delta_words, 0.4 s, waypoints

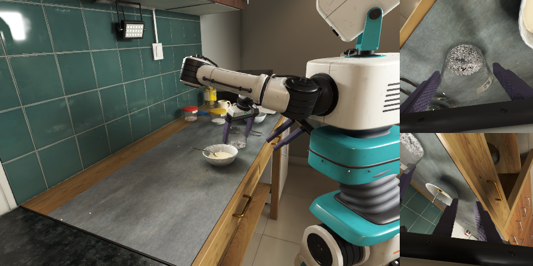R 253 370 864, -81 59 -8, 38 41 -83, 36. L 140 414 1064, -17 94 31, -88 0 -48, 112. Camera 456, -2 34 94, 100 6 0

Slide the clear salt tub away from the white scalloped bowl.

R right 0 L right 0 close 7
